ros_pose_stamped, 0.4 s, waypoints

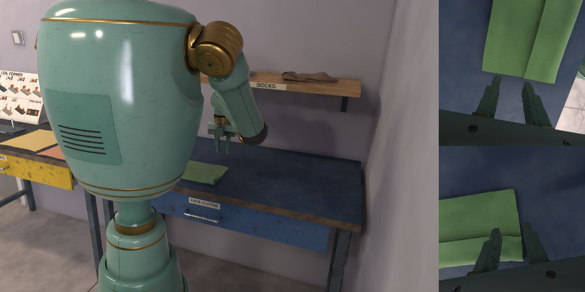R 465 -103 886, 9 1 -100, 7 -100 0, 31. L 467 121 888, -8 -14 -99, -100 0 8, 31. Base. Camera -708 -538 1390, 87 33 -36, 36 -93 2
right_pose: {position: {x: 0.4651, y: -0.1033, z: 0.8858}, orientation: {x: -0.998, y: -0.036, z: -0.045, w: 0.002}}
right_gripper: {position: 0.0306}
left_pose: {position: {x: 0.4674, y: 0.1212, z: 0.8877}, orientation: {x: 0.707, y: -0.702, z: 0.020, w: 0.078}}
left_gripper: {position: 0.0307}
base: {forward: 0.0000, left: 0.0000, turn_left: 0.000}

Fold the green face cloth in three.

right_pose: {position: {x: 0.4753, y: -0.1029, z: 0.8801}, orientation: {x: -0.966, y: -0.252, z: -0.052, w: 0.021}}
left_pose: {position: {x: 0.4762, y: 0.1198, z: 0.8830}, orientation: {x: 0.707, y: -0.703, z: 0.032, w: 0.072}}
base: {forward: 0.0001, left: 0.0000, turn_left: 0.000}
